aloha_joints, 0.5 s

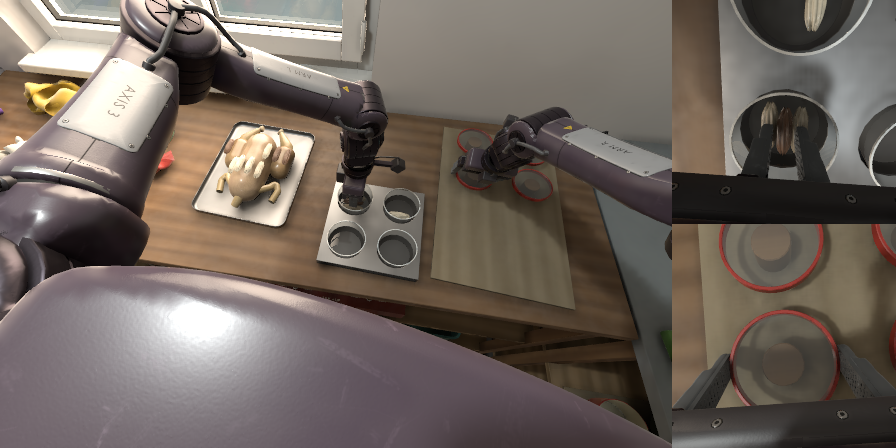R joints 82 19 -115 52 -42 -3 124, 700 -170 35, 41 4 -91, 9 -100 -1, 100. L joints 91 20 -122 81 -59 5 70, 515 115 36, 0 0 -100, -99 -14 0, 21. Torso joints 752. Base. Camera 118 21 664, 44 16 -89, 34 -94 0
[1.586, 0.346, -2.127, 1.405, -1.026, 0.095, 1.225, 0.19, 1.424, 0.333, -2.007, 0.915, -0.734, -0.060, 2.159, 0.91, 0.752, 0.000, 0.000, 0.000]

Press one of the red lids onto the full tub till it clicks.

[1.594, 0.345, -2.123, 1.398, -1.034, 0.105, 1.219, 0.16, 1.425, 0.334, -2.007, 0.918, -0.735, -0.061, 2.160, 0.82, 0.752, 0.000, 0.000, 0.000]
